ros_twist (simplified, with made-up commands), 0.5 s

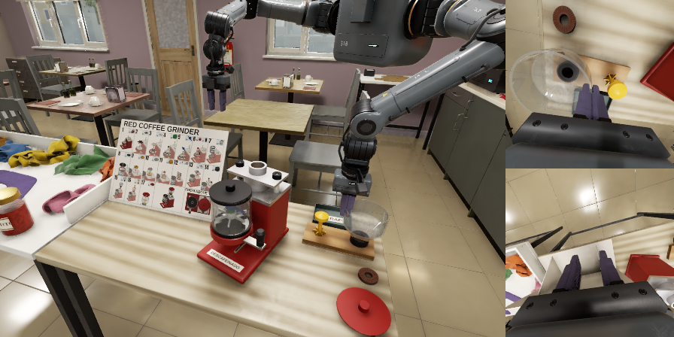R 560 -227 1064, 1 1 -100, -63 77 0, 36. L 393 321 868, 0 -1 -100, 69 -72 0, 5. Base. Camera 945 743 1344, -43 -77 -47, -87 49 1

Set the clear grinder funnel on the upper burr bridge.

right_twist: {linear: {x: 0.000, y: 0.000, z: 0.000}, angular: {x: 0.00, y: 0.00, z: 0.00}}
right_gripper: {position: 0.036}
left_twist: {linear: {x: 0.001, y: 0.000, z: 0.080}, angular: {x: 0.00, y: 0.00, z: 0.00}}
left_gripper: {position: 0.004}
cmd_vel: {linear: {x: 0.000, y: 0.000}, angular: {z: 0.000}}
